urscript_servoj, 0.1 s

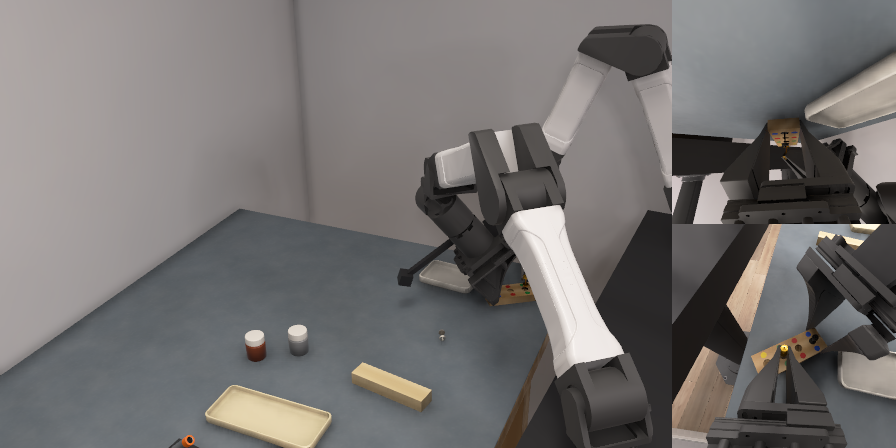R joints 5 23 136 25 41 85, 295 -121 42, -12 74 -66, 99 15 -1, 9. L joints 44 55 63 67 52 -98, 346 -75 14, -48 -39 -79, 64 -77 -1, 39. Camera -38 955 703, 50 -74 -45, -84 -54 -5
servoj([0.0895, 0.4079, 2.3756, 0.4400, 0.7186, 1.4817]) # right
rq_move(224) # right
servoj([0.7703, 0.9655, 1.0923, 1.1755, 0.9102, -1.7061]) # left
rq_move(121) # left

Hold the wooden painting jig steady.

servoj([0.1117, 0.3772, 2.3855, 0.4232, 0.7730, 1.5279]) # right
rq_move(255) # right
rq_move(132) # left
